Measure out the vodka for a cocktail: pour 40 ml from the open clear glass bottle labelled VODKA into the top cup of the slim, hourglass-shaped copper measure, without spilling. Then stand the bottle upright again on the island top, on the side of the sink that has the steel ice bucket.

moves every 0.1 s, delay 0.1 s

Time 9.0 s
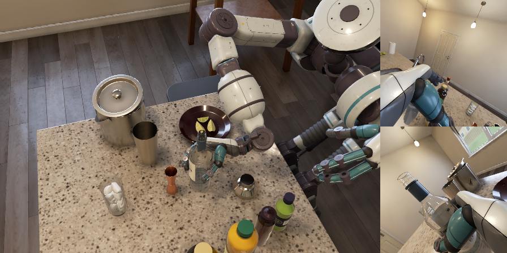C550 R505743410438528427424500565057t521512653i530591655m506588655e527686527 L583664369424558530544512589119t521513652i530370654m506370654e692730343

Rt500508500i500496499m500497499
Rt501524498i500488497m500493498
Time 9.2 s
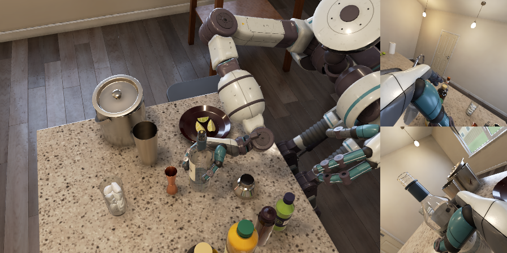C550 R504743410438528427424500565055t521513653i530588655m506587655e527686527 L583664369424558530544512589119t521513652i530370654m506370654e692730343

Rt502538493i500480494m500488496 L500500500
Rt503539491i499478493m500487495
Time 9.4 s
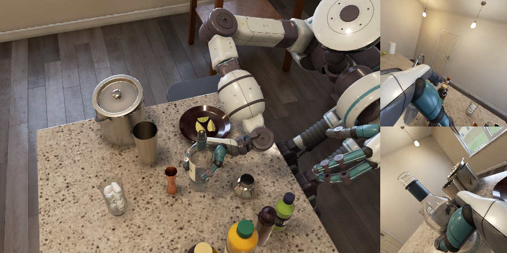C550 R505743410438528427424500565048t522518653i530586654m506586654e527686527 L583664369424558530544512589119t521513652i530370654m506370654e692730343

Rt502534492i499479494m500486495
Rt502529494
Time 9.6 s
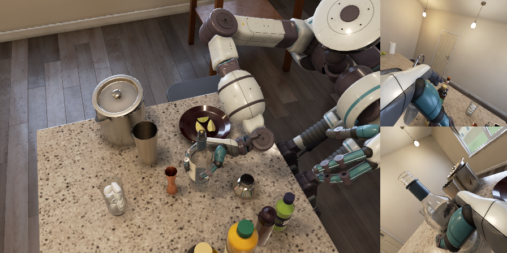C550 R505743410438528427424500565041t522524651i530585652m506586654e527686527 L583664369424558530544512589119t521513652i530370654m506370654e692730343

Ri500481496
hold
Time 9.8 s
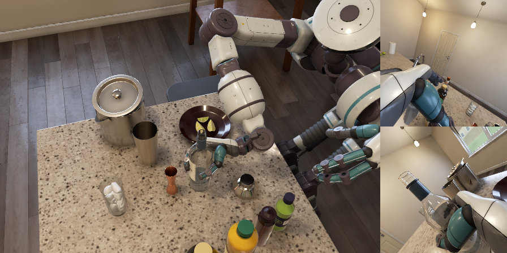C550 R505743410438527427424500565041t522523651i530585652m506585654e527686527 L583664369424558530544512589119t521513652i530370654m506370654e692730343

R500499501
hold
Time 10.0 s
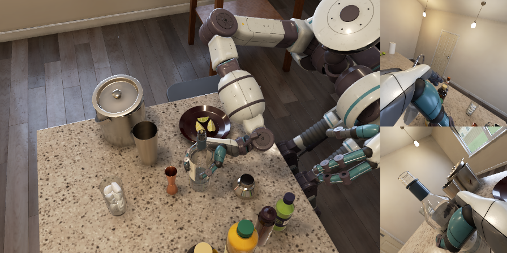C550 R505743410438527427424500565041t521523651i530585652m506585654e527686527 L583664369424558530544512589119t521513652i530370654m506370654e692730343

hold
R500498500
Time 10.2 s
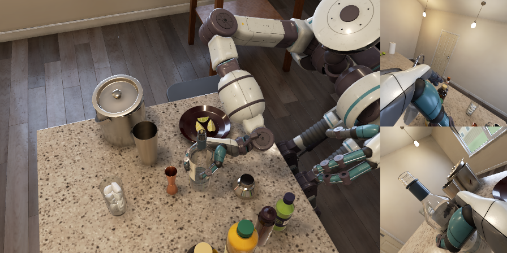C550 R505743410438527427424500565041t521523651i530585652m506585654e527686527 L583664369424558530544512589119t521513652i530370654m506370654e692730343

R501497500
R501492500
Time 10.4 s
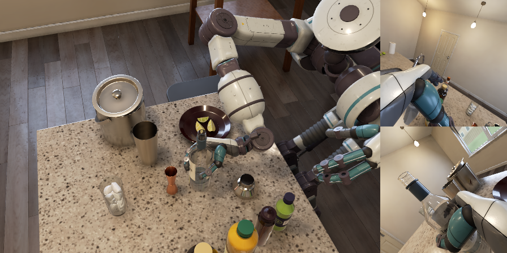C550 R504743410438527427424500565041t520524651i530585652m506585654e527686527 L583664369424558530544512589119t521513652i530370654m506370654e692730343

R500486500
R500477500
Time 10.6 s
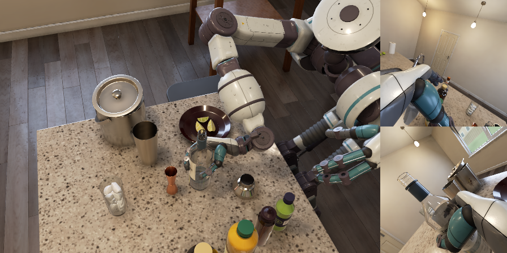C550 R504740410438527427424500565041t520524651i530585652m506585654e527685527 L583664369424558530544512589119t521513652i530370654m506370654e692730343

R501468502501500499500
R500462506506499497500e506472517
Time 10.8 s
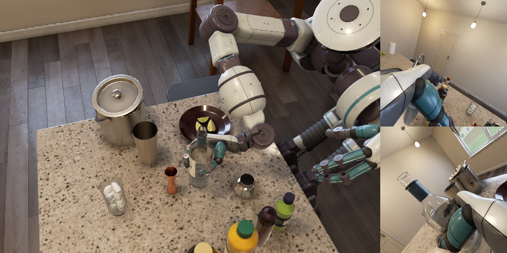C550 R504734410438528427424500565041t520524651i530585652m506585654e528681529 L583664369424558530544512589119t521513652i530370654m506370654e692730343

R498462511512498494500e508466523
R497471515515498492500e507470525
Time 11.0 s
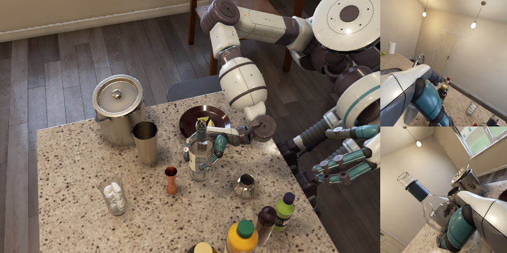C550 R504726412440536428423498564041t520524651i530585652m506585654e530674534 L583664369424558530544512589119t521513652i530370654m506370654e692730343

R497481517516498492500
R497489517517498492500t505529495m501486495e500491521
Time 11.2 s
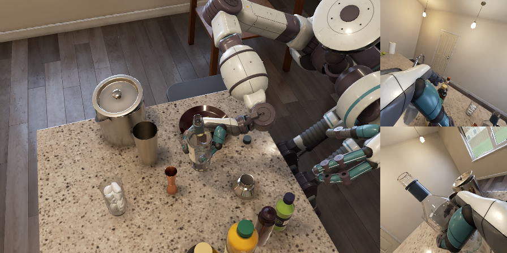C550 R504723416443547432422495562041t520524651i530585652m506585654e531669539 L583664369424558530544512589119t521513652i530370654m506370654e692730343

R496492515517497492500e496501520
R496496515516497492500e498499516
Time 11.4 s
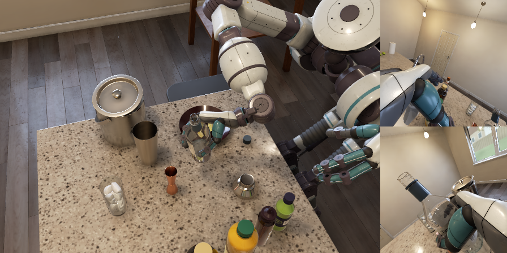C550 R503722419446556436421493560041t520523651i530585652m506585654e531669541 L583664369424558530544512589119t521513652i530370654m506370654e692730343

R496496516516498492500
R497498516517498492500
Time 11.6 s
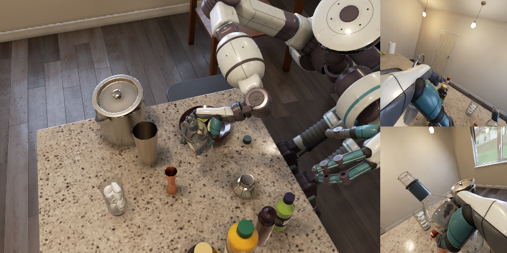C550 R502722423452568444419490557041t521523651i530585653m507585654e530668546 L582664369424558530544512589119t521513652i530370654m506370654e692730343

R497501516517498492500
R497504515517498491500
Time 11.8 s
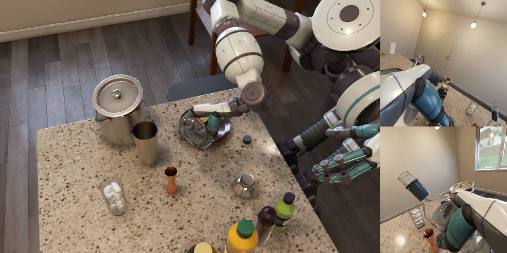C550 R502723427457577452417488555041t521523651i530585653m507585654e531666548 L583664369424558530544512589119t521513652i530370654m506370654e692730343

R496506515517498491500
R496509515517498492500
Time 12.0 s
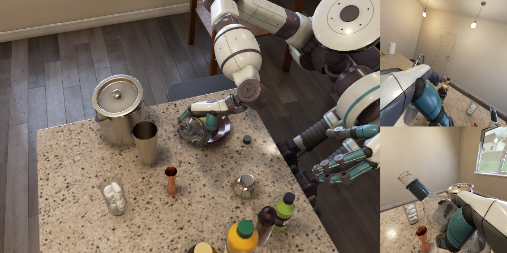C550 R501725430463585461415487552041t521523651i530585652m507585654e531666548 L583664369424558530544512589119t521513652i530370654m506370654e692730343

R496511515517498492500
R497513514517498492500
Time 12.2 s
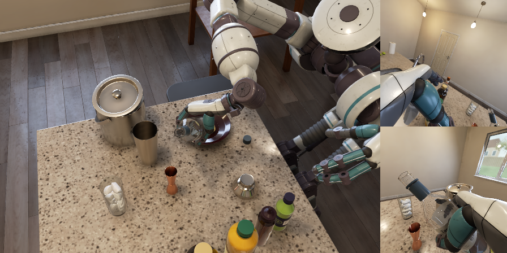C550 R500727433467589469414486549041t521523651i530585653m507585654e531665548 L583664369424558530544512589119t521513652i530370654m506370654e692730343

R497515514517498492500
R496517514517498492500
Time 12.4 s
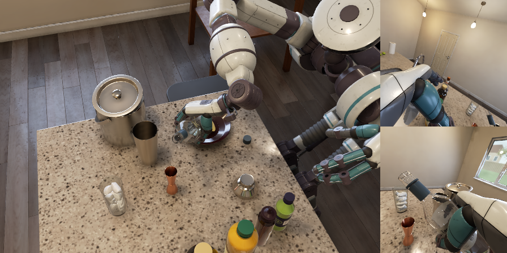C550 R500732437475595482412485545041t522523652i530585653m507585654e531666547 L583664369424558530544512589119t521513652i530370654m506370654e692730343

R496518514516498492500
R497516513515498493500
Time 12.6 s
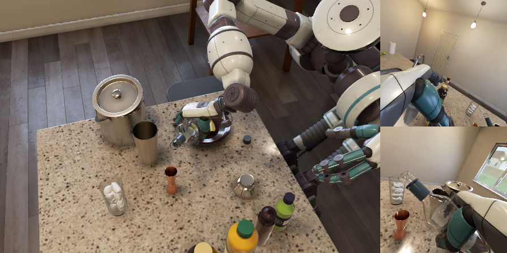C550 R499737441481598493411485542041t522523652i530585653m507585654e531667546 L583664369424558530544512589119t521513652i530370654m506370654e692730343

R497513511513498494500
R498510508510499495500
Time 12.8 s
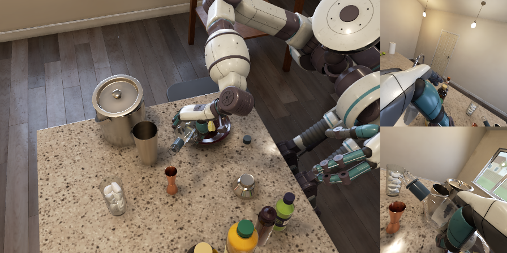C550 R498740444485599502409486539041t522523652i530585653m507585654e531668544 L583664369424558530544512589119t521513652i530370654m506370654e692730343

R499507507509499496500
R499505505507499497500t504530494m500486494
